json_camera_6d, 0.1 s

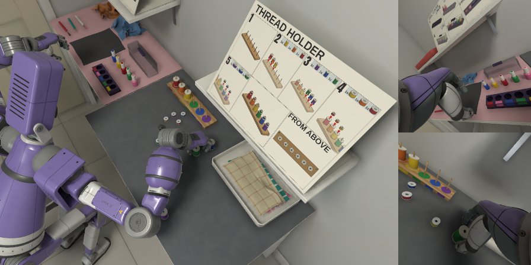R -11 67 1218, 3 54 84, 84 -46 28, 43, tips 15 17 125, 21 76 126, 4 76 126, -13 76 122. L -598 -351 1302, 16 28 95, -44 88 -18, 40, tips 15 -19 124, 21 -74 126, 4 -74 125, -13 -74 122. Base. Camera 1081, 0 -56 -83
{"right": {"position": [-0.011, 0.067, 1.218], "rotation": [-0.540, -0.698, 0.470, 0.842, -0.465, 0.275], "gripper": 0.043, "thumb": [0.015, 0.017, 0.125], "index": [0.021, 0.076, 0.126], "middle": [0.004, 0.076, 0.126], "ring": [-0.013, 0.076, 0.122]}, "left": {"position": [-0.598, -0.351, 1.302], "rotation": [0.883, 0.388, -0.263, -0.441, 0.879, -0.183], "gripper": 0.040, "thumb": [0.015, -0.019, 0.124], "index": [0.021, -0.074, 0.126], "middle": [0.004, -0.074, 0.125], "ring": [-0.013, -0.074, 0.122]}, "base": [0.000, 0.000, 0.000]}

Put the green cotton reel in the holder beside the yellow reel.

{"right": {"position": [-0.011, 0.067, 1.218], "rotation": [-0.539, -0.698, 0.470, 0.842, -0.464, 0.275], "gripper": 0.042, "thumb": [0.015, 0.019, 0.125], "index": [0.021, 0.074, 0.126], "middle": [0.004, 0.074, 0.126], "ring": [-0.013, 0.075, 0.122]}, "left": {"position": [-0.598, -0.351, 1.302], "rotation": [0.883, 0.388, -0.263, -0.441, 0.879, -0.183], "gripper": 0.040, "thumb": [0.015, -0.020, 0.124], "index": [0.021, -0.073, 0.125], "middle": [0.004, -0.074, 0.125], "ring": [-0.013, -0.074, 0.122]}, "base": [0.000, 0.000, 0.000]}
